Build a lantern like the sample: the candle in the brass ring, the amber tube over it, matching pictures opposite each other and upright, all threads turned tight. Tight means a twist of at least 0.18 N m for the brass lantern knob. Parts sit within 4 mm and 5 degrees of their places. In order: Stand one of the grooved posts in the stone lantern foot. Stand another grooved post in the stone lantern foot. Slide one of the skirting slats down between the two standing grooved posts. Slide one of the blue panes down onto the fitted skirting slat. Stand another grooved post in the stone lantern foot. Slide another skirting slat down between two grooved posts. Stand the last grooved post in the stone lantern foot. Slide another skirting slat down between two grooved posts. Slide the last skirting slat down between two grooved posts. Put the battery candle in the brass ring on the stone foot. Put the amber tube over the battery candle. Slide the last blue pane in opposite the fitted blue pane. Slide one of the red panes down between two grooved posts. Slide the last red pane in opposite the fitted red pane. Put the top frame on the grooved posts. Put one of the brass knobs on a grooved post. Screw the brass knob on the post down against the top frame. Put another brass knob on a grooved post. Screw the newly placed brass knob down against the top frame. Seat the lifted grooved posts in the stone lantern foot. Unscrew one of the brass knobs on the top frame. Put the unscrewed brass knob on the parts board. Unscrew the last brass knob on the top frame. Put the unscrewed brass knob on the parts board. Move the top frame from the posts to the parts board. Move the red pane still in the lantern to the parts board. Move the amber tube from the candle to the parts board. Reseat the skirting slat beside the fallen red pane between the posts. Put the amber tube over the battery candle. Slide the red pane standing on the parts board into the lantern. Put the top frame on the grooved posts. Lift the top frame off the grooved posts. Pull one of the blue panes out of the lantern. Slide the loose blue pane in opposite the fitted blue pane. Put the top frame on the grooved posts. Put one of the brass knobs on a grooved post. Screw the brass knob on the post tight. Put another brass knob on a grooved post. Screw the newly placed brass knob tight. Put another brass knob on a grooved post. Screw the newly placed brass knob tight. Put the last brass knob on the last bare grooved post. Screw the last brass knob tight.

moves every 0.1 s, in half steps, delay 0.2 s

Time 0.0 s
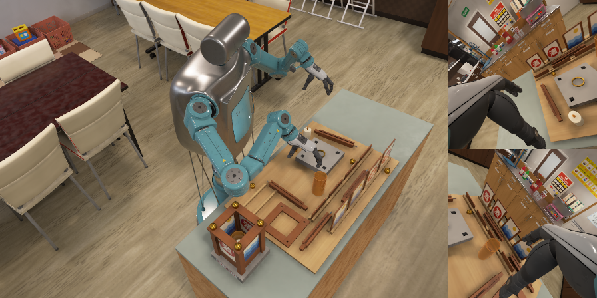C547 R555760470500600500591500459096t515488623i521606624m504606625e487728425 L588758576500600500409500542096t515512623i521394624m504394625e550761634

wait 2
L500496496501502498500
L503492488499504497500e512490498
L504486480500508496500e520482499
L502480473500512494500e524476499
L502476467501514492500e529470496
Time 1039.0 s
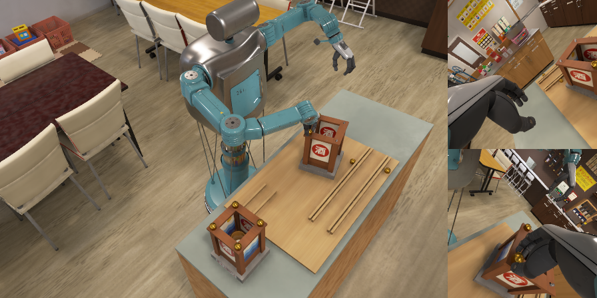C547 R568763513500600500558500581022t515529625i524566625m507565625e488716473 L616738584500600499428500569035t515478624i524428625m506429625e589705673

R499500502501586498500t502509498i499494499
R499500502502586501500t502511497i499492498m500494498
R499500502502592501500t503513496
R502500501500598500500
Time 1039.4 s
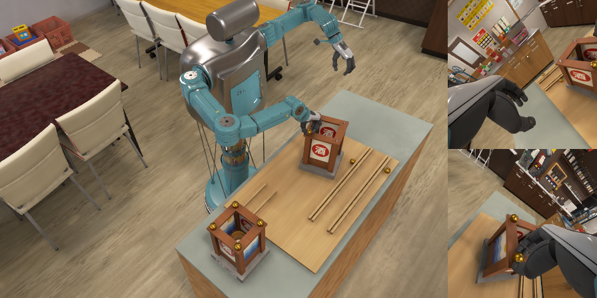C547 R568763513500600499593501537018t514531624i524565625m507563625e483711469 L616738584499600499428500569035t515478624i524428625m506429625e589705673

R502500501501604498500t503511497
R502500501501610498500i499494498m500495498
R502500501500614500500t502510497m500496498
R501500503499614502500t502509497
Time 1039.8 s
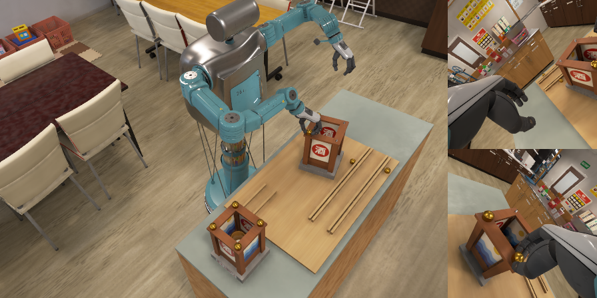C547 R568763513499600500595501469018t515531624i524564625m506563625e489710472 L616738584500600499428500569035t515478624i524428625m506429625e589705673

R501500503499612502500t502509498e576488575
R501500503499612502500t503510498e572468580
R500500500499614502500t503513496i498493498
R500500500499612502500t503513496e553490579
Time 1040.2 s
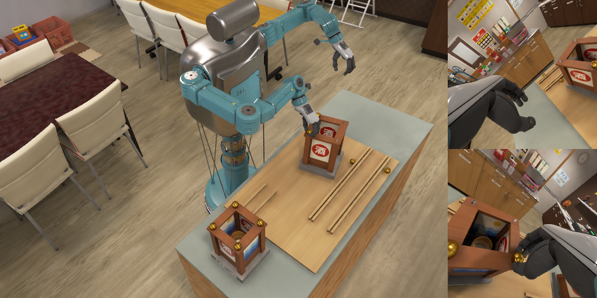C547 R568763513500600501542501409018t515531624i524564625m507563624e504712486 L616738584500600499428500569035t515478624i524428625m506429625e589705673

R500500500499612502500m500495498e546468580
R500500500498610499500i499492498e541464581
R502498501499578497500
R503498499501534498500e510496523
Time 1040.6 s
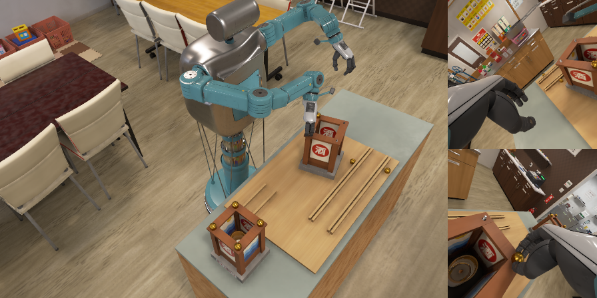C547 R568763513499600501471500404018t515531624i524564625m507563624e516707502 L616738584500600499428500569035t515478624i524428625m506429625e589705673

R501500498500508500500t503512497m499495499
Rt503508498i499494498m499497499
Ri499495499m500498500
Rt503507499
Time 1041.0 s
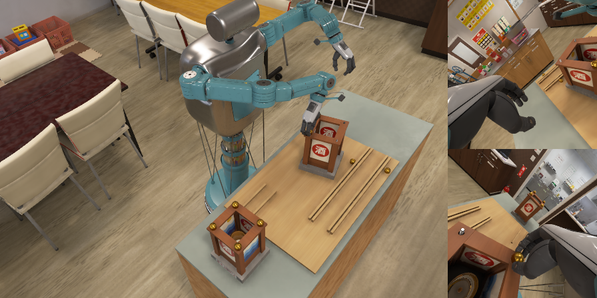C547 R569763513500600500432500427018t515531624i524564625m507563625e519705510 L616738584500600499428500569035t515478624i524428625m506429625e589705673

R498500499500498500500t501503500i499498500m500499500
R498500499500494500500t499500500i500500499m500500499
R501502498502464501500t500499500i500501500m500501500
R501502498502422501500i500502500m500502500e477492448
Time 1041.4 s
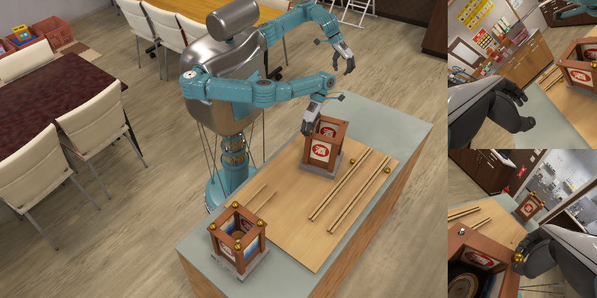C547 R569763513500600500432500427019t515530624i524564625m506563625e519705510 L616738584500600499428500569035t515478624i524428625m506429625e589705673

R498500499500396500500t500498499i500502500m500503500e464498428
R497498501500390500500t500497500i500504500m500504500e455504422
R498498499500390500500t499495500i500504500m500506500
R500500500500390500500t500496500
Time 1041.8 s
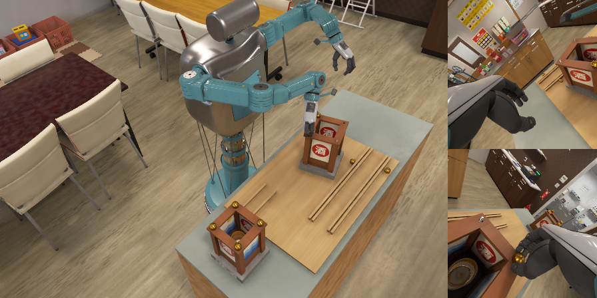C547 R569764513500600500474500403023t515528624i524566625m506565625e515704500 L616738584499600499428500569035t515478624i524428625m506429625e589705673

R499500502500388500500i500502500
R497500501500388500500
R498500499502390501500e425490434
R498500499502390501500
